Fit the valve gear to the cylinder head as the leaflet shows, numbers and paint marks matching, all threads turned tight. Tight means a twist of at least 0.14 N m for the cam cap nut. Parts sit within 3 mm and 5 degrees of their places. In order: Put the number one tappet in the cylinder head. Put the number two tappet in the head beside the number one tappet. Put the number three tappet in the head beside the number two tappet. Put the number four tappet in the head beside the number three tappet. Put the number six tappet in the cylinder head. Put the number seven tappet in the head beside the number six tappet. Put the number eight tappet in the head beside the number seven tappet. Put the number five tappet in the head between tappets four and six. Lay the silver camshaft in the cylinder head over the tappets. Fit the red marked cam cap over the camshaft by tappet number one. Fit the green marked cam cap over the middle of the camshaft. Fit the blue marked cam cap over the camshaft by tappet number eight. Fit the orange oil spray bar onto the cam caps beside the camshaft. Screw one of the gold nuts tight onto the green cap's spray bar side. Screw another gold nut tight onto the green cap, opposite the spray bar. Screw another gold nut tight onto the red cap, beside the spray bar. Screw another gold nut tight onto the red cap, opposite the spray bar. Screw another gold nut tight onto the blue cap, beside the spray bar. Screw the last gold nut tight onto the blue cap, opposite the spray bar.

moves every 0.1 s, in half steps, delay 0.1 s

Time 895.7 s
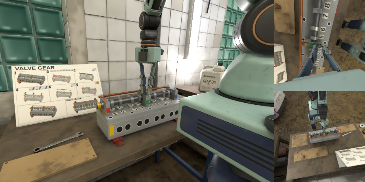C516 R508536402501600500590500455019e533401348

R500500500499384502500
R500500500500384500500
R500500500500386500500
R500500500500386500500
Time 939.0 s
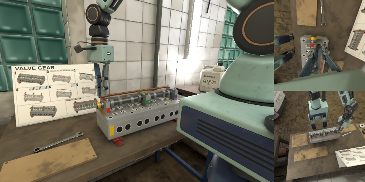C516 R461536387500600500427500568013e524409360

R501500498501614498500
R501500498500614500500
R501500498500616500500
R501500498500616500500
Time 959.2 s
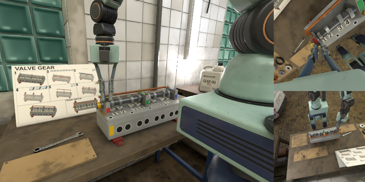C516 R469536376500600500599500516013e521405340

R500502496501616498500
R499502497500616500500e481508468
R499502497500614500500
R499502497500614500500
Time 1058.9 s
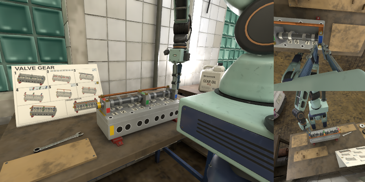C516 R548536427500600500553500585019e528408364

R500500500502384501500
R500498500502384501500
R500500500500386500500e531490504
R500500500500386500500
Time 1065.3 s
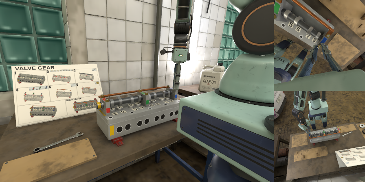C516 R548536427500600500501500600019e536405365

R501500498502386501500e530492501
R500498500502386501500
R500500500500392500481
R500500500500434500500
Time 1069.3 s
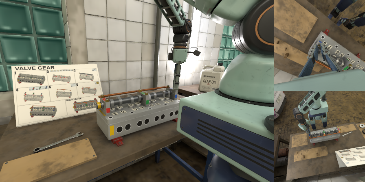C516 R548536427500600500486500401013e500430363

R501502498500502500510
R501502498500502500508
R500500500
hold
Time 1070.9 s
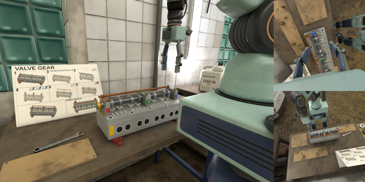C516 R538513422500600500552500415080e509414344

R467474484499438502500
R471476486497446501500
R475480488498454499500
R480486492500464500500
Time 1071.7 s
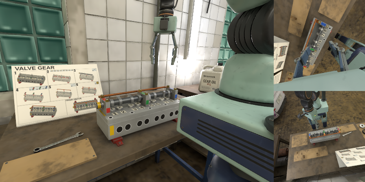C516 R527504417500600500596500471080e520405335

hold
R500500500
hold
hold
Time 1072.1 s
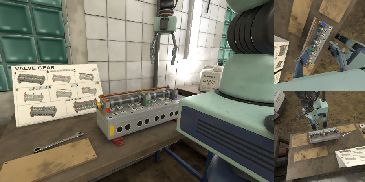C516 R527504417500600500596500471080e519405335

hold
hold
hold
hold
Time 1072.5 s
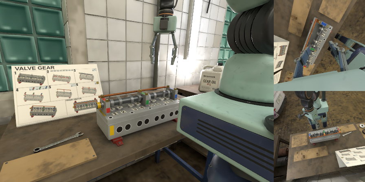C516 R527504417500600500596500471080e519405335

hold
hold
hold
hold
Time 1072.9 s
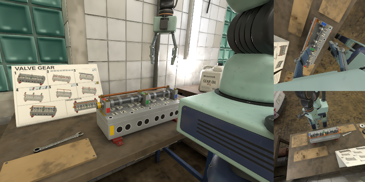C516 R527504417500600500596500471080e519405335

done
